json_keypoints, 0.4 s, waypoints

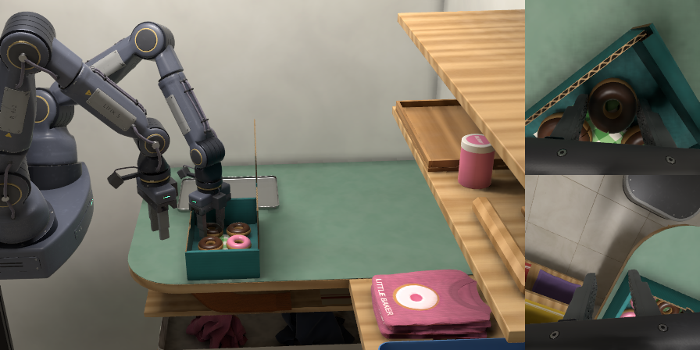R 387 -200 183, 0 0 -100, -50 87 0, 35. L 483 70 24, 0 0 -100, 67 75 0, 54. Base. Camera 605 -1617 1000, 1 90 -44, 100 -2 -2
{"right": {"points": [387.0, -200.1, 302.6, 400.7, -223.6, 182.5, 373.0, -175.7, 182.7]}, "left": {"points": [483.3, 69.4, 143.5, 507.5, 97.3, 23.5, 458.1, 42.1, 23.6]}, "base": [0.0, 0.0, 0.000]}

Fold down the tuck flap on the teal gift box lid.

{"right": {"points": [387.0, -199.4, 302.9, 400.6, -223.0, 182.8, 372.9, -175.2, 182.9]}, "left": {"points": [482.9, 69.7, 144.1, 513.3, 103.8, 24.1, 452.4, 36.1, 24.1]}, "base": [0.1, -0.1, 0.000]}
